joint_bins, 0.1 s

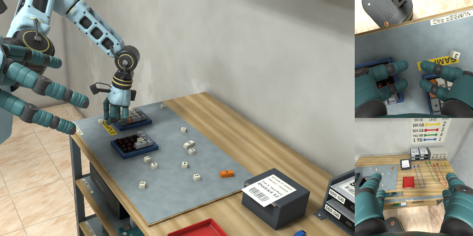R joints 77 36 -29 122 84 -84 112, 430 -33 464, 48 74 -48, 84 -55 -1, 112, tips 19 -66 131, 19 66 131, -19 66 131, -19 -66 131. L joints 53 139 -98 122 -75 60 113, 91 513 52, -15 -17 -97, -75 67 0, 17, tips 19 17 109, 19 -16 110, -19 -18 109, -19 17 109. Torso joints 714. Base. Camera 805 -400 705, -41 78 -48, 87 49 5

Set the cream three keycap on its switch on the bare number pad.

129 128 128 127 128 128 128 255 128 128 128 128 128 128 128 128 128 128 128 128 123 132 118 123 129 118 103 39 128 128 128 128 128 128 128 128 128 128 128 128 127 128 128 128
